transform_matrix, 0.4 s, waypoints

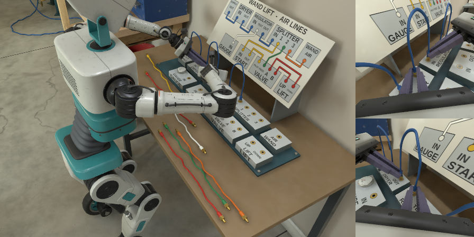R 631 3 879, 64 53 -56, 64 -77 0, 12. L 640 107 877, 52 -63 -57, -77 -64 0, 12. Base. Camera -276 -1005 1783, 42 62 -67, 83 -55 0
right matrix: 0.431 0.640 0.637 0.631 0.360 -0.769 0.529 0.003 0.828 0.001 -0.561 0.879; gripper: 0.012
left matrix: 0.362 -0.772 0.523 0.640 -0.440 -0.636 -0.634 0.107 0.822 0.000 -0.570 0.877; gripper: 0.012
base: 0.000 0.000 0.000

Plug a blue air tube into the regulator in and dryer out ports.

right matrix: 0.456 0.632 0.627 0.630 0.368 -0.775 0.514 0.002 0.810 -0.003 -0.586 0.856; gripper: 0.000
left matrix: 0.385 -0.772 0.506 0.638 -0.463 -0.636 -0.618 0.109 0.798 0.003 -0.602 0.852; gripper: 0.000
